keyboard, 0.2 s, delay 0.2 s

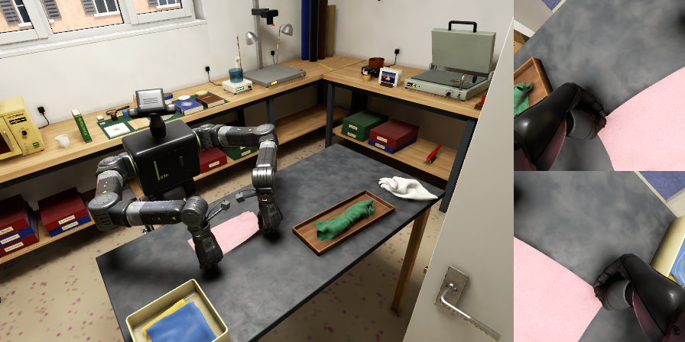R -218 799 719, -27 86 43, 51 51 -70, 0, tips 15 49 120, 19 56 125, 4 55 124, -12 52 122, -28 54 109. L -44 798 846, -32 86 38, -51 -50 70, 0, tips 15 -44 122, 21 -56 125, 4 -54 123, -13 -51 122, -28 -53 109. Base. Camera 823, -4 54 84, 100 8 0

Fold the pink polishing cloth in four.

R> z27 thumb 0 -2 0 index 2 1 1 middle 0 1 1 ring 0 1 0 little -1 2 1 L> z29 thumb 0 5 1 index 0 -2 0 middle 0 -2 0 ring 0 -4 0 little 0 -2 0
